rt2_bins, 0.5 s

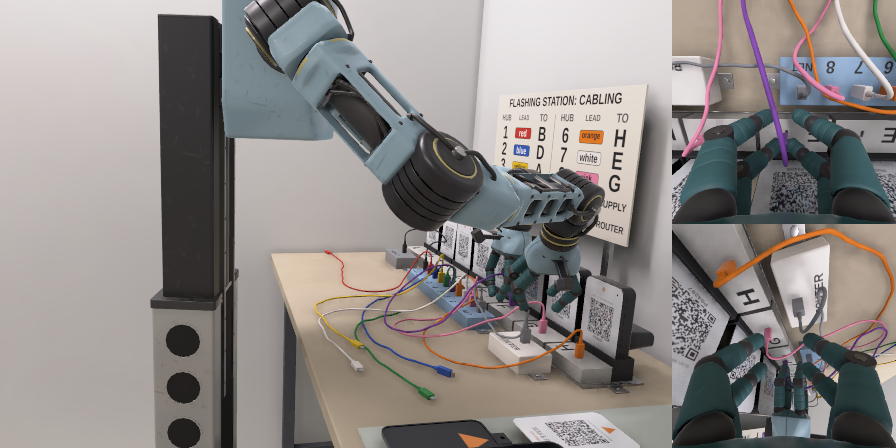R 498 -34 115, 2 50 -87, -100 5 0, 39, tips 19 -28 131, 19 28 131, -19 28 131, -19 -27 131. L 484 116 75, -8 -3 -100, -21 98 -1, 17, tips 19 16 131, 19 -17 131, -19 -8 131, -19 9 131. Base. Camera 148 -995 407, -1 98 -18, 100 2 3

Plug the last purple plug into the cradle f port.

0 128 128 128 128 128 128 166 128 128 128 128 128 128 128 128 128 128 128 128 130 130 121 127 132 127 217 128 128 128 128 128 128 128 128 128 128 128 128 128 128 128
